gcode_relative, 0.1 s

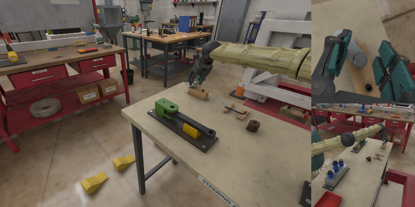R 944 197 973, 44 31 -84, 57 -82 1, 47. Camera 129 40 1323, 75 38 -54, 46 -89 0

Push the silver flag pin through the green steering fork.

G91 G1 X-0.5 Y0.8 Z-0.2 A0.0 B0.0 C0.0 S6.8
